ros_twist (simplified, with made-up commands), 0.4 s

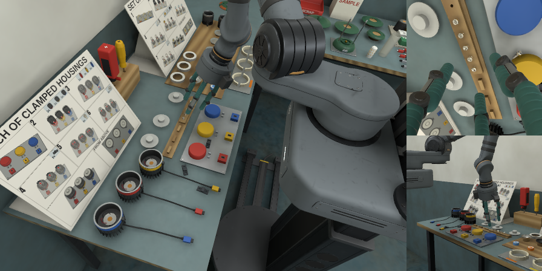R 426 -180 878, 30 11 -95, -85 -41 -32, 59. Base. Camera 272 449 1521, 10 -62 -78, -96 -28 10

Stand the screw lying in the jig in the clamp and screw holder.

twist: {linear: {x: -0.009, y: 0.039, z: -0.058}, angular: {x: -0.07, y: 0.27, z: 0.18}}
gripper: {position: 0.075}
cmd_vel: {linear: {x: 0.000, y: 0.000}, angular: {z: 0.000}}
